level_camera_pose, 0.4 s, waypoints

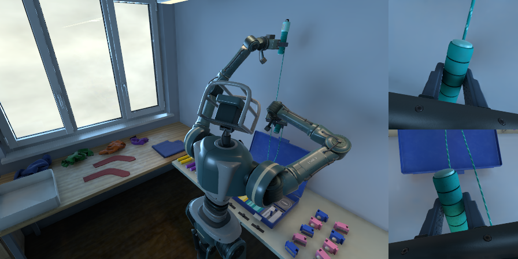R 483 483 1033, 43 70 57, -80 0 61, 30. L 480 58 1161, 92 5 39, -39 1 92, 30. Base. Camera 1064, -1 44 90, 100 1 0
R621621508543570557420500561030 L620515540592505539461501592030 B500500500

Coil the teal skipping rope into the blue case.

R620635507539577551420500561000 L620515540592505539461501592001
